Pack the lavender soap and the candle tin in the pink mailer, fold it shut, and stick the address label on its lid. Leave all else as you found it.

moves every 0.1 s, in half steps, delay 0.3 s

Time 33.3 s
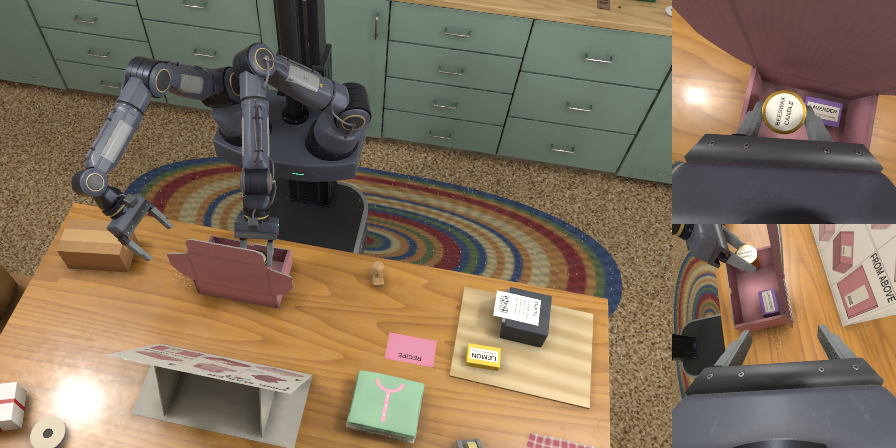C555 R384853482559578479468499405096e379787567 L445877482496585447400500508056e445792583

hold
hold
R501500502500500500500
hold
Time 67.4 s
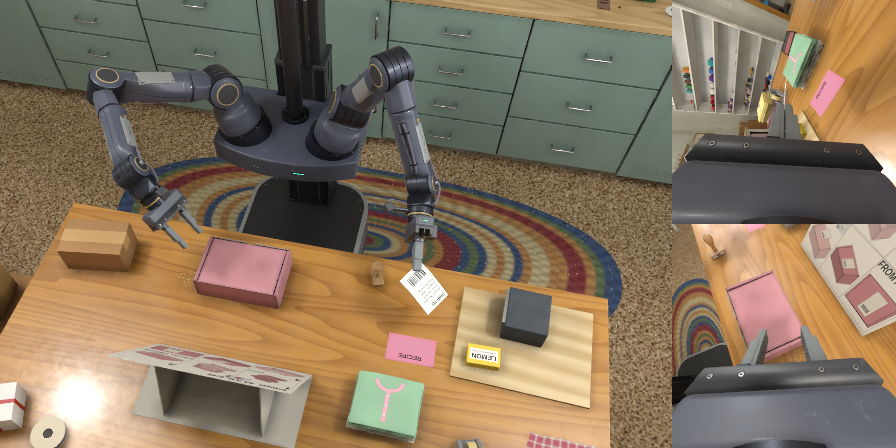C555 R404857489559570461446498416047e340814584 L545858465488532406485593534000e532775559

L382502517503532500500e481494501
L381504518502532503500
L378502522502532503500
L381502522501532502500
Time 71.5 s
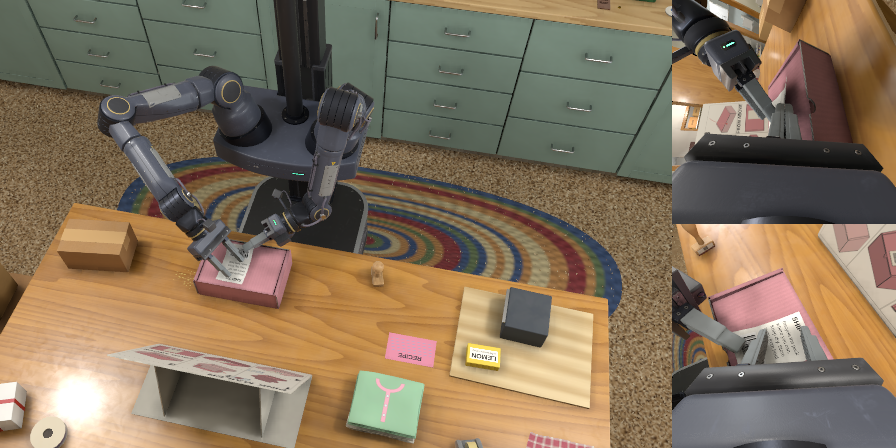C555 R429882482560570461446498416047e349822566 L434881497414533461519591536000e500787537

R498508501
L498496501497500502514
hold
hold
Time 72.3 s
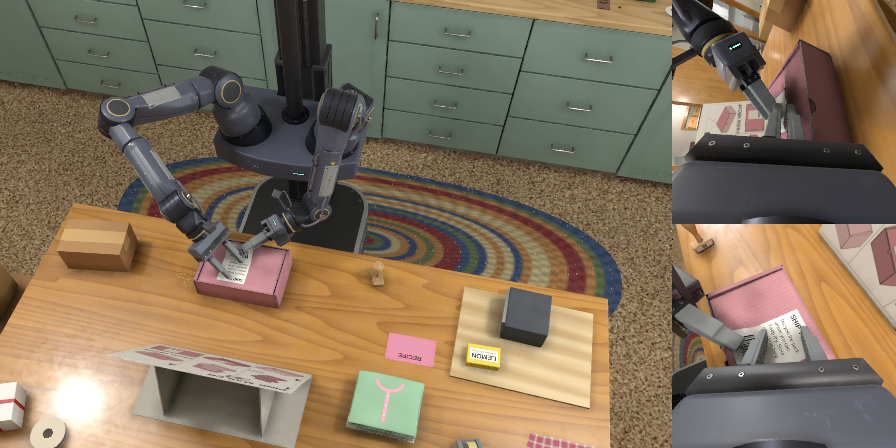C555 R429883482560570461447499416047e349823565 L434881497414533460519591536014e500788537

R501506502 L511500519
R501508502 L519500533
L521500541
L521496541
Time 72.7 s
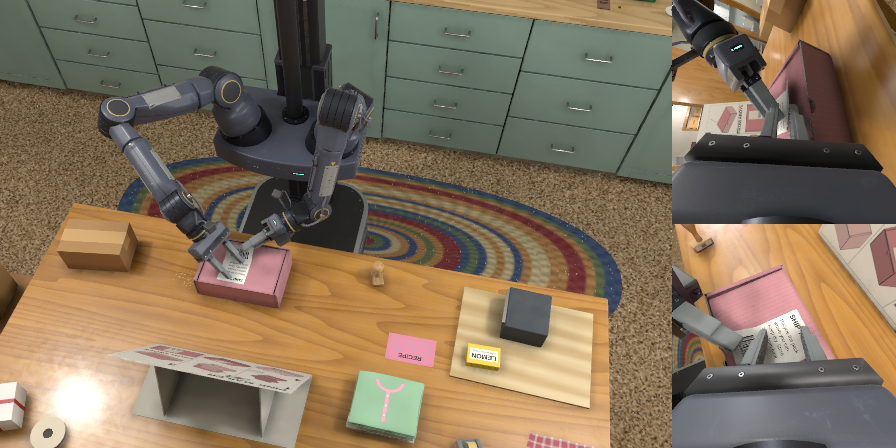C555 R429883482560570460447498416047e349823565 L434881497414533460518592536014e500788537

L520488539
R501506502 L519476541
R502494506 L520448542e531448559
R502480513 L520428542e544436584
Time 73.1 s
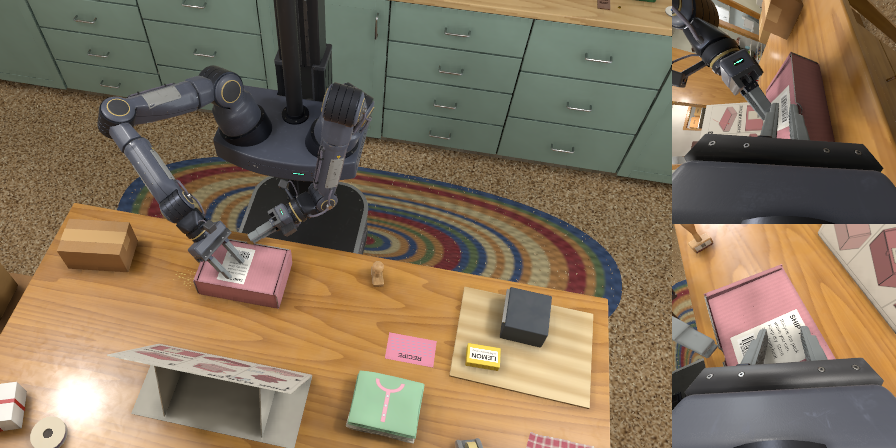C555 R429883482560570460446497416047e349823565 L438880506414533460518592536014e503785539

R504482524 L518426539e550440589
R506498530 L515442531e546458576
R504516519 L507470517e525478543
R502524506 L502492506
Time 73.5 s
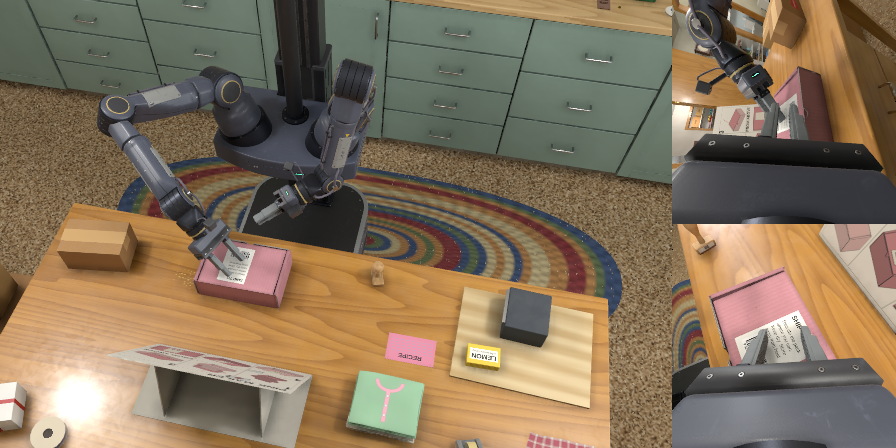C555 R430881483560570461447498415047e349822566 L443868514414533460518592536014e509776550

R501520502 L501502502
R502506503
R501492509
R503480515e503478508
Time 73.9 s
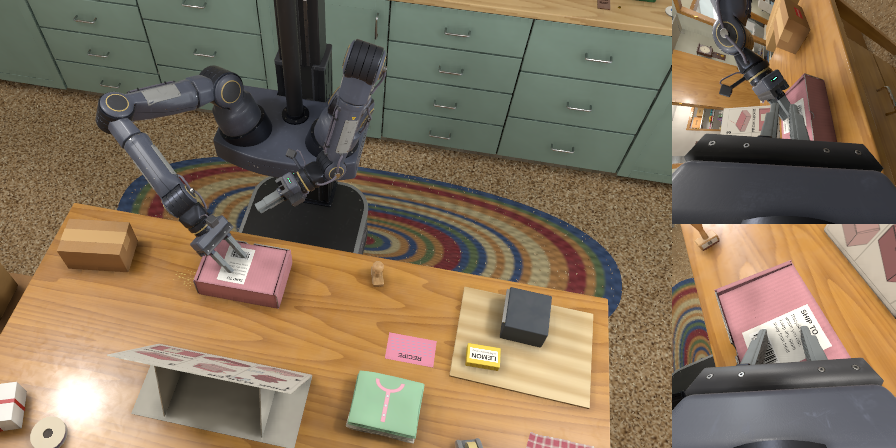C555 R430883486560570461446498416047e348821568 L444862517414533460519592536014e515771560

R505484521e501474512
R508500529
R504516519
R501524509
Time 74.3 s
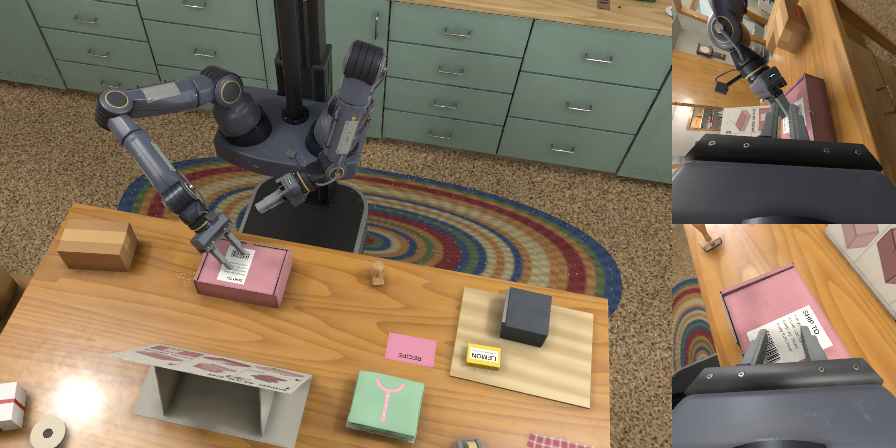C555 R431881488560570461446498416047e348819569 L444862517414533460518592536014e516771560

R501520502
R501508502
hold
hold
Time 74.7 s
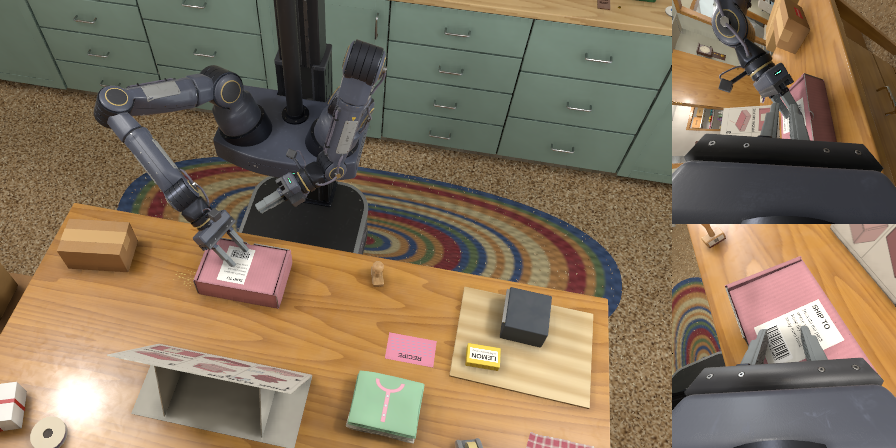C555 R431884491560570460446498416047e348817570 L444862517414533460518592536014e515770560

R499476506 L501502502500500500532
R495442511
R486412522 L500500503
R479406532 L500500503
R474400536
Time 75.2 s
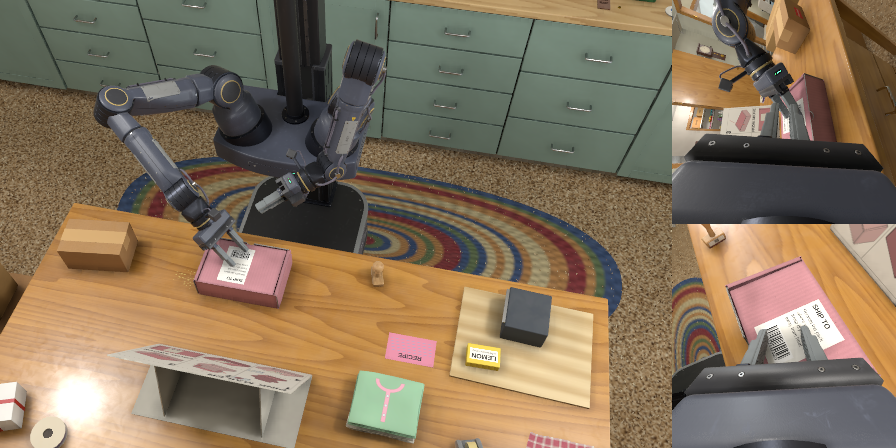C555 R431882491560570461446498416047e347817570 L444862517414533460519591536014e515771560

R474406536
R480422531e496462549
R486442525e501472536
R492468513e501486519
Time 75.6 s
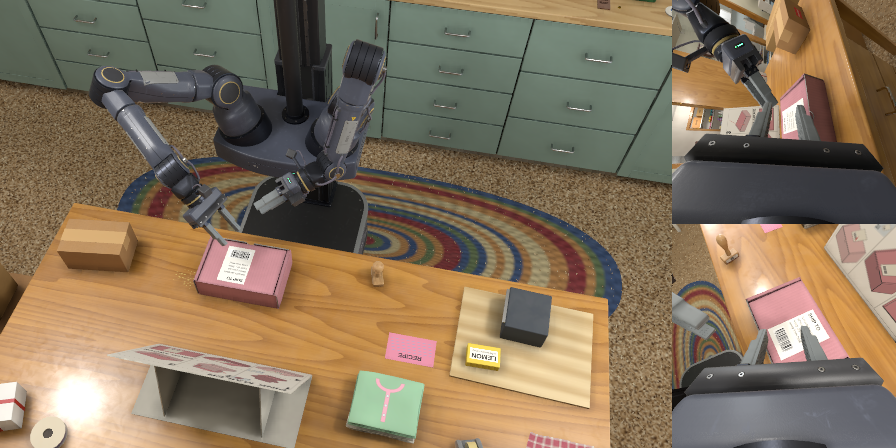C555 R427862497559570460446498416047e345807581 L444862517414533460518592536041e515770560

hold
R503500500
hold
hold
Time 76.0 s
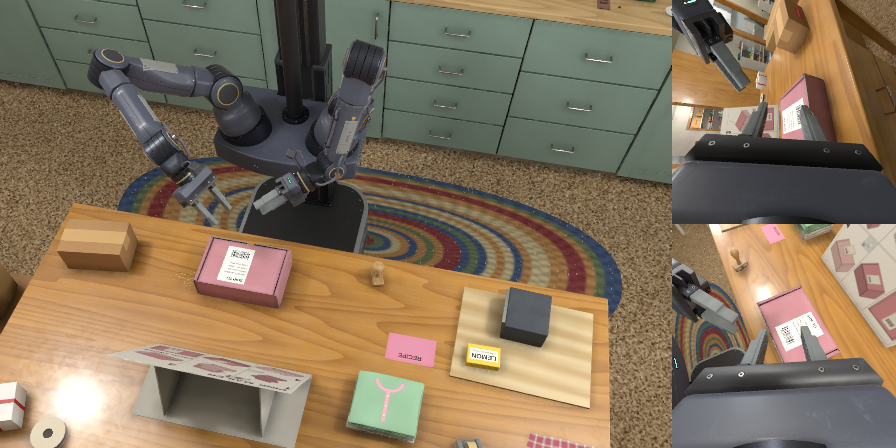C555 R423849502559570461447498416047e345801589 L444862517414533460518591536046e515771560

hold
hold
hold
hold
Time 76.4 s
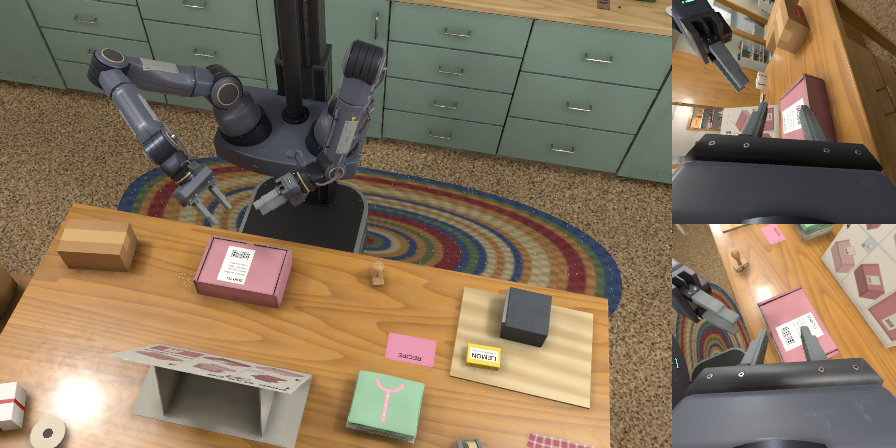C555 R423849502560570461447498415047e345801589 L444862517414533460519591536046e515770560

hold
hold
hold
hold
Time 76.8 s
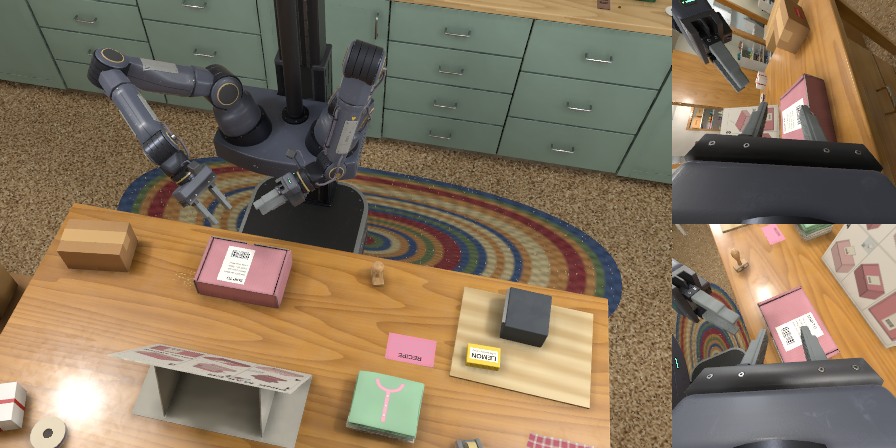C555 R423849502560570461447498415047e345801589 L444862517414533460519591536046e515770560

hold
hold
hold
hold
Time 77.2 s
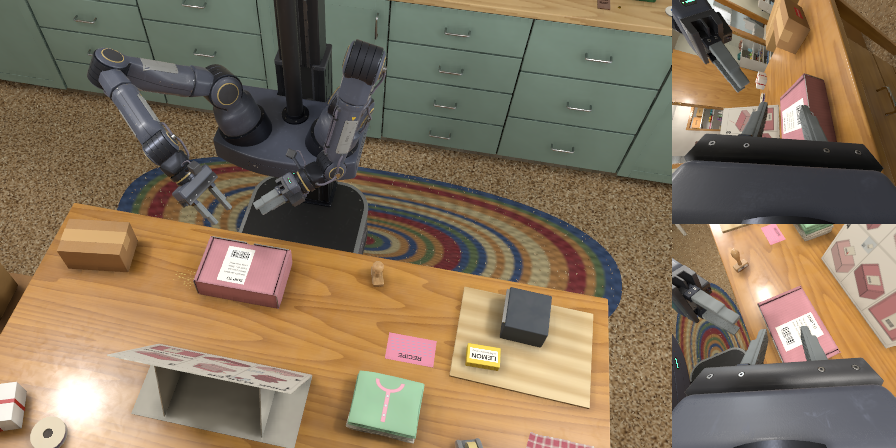C555 R423849502560570461447498415047e345801589 L444862517414533460519591536046e515770560

done
